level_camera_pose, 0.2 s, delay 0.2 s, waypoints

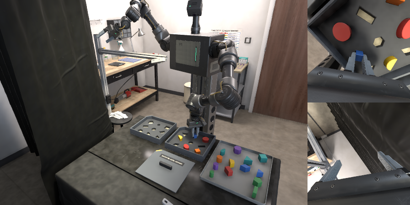R -380 158 1455, -86 50 7, -31 -41 -86, 110. L 254 770 1082, 0 100 0, -98 0 -18, 20. Base. Camera 815, -2 43 90, 100 4 0
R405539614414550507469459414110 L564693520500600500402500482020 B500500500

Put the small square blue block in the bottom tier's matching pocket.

R405540614 L563694520500600500402500481000
